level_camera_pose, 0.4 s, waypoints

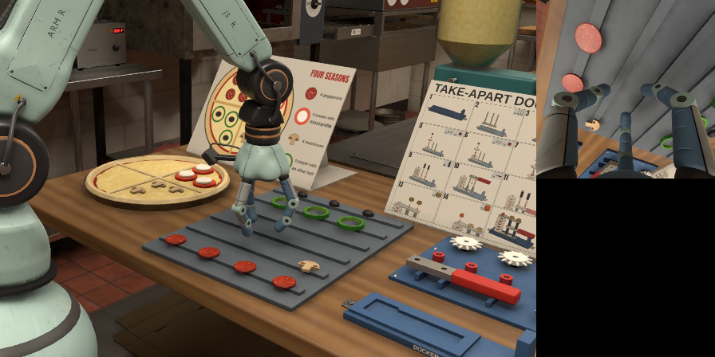R -1 439 1030, 0 100 1, 60 -1 80, 50, tips 0 -33 147, 29 16 147, -29 17 147. Base. Camera 500, 1 33 94, 100 -3 0
R500610507500600501560499580050t500500500i500500500m500500500 B500500500

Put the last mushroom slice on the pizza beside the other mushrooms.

R521612487501600501556499583050
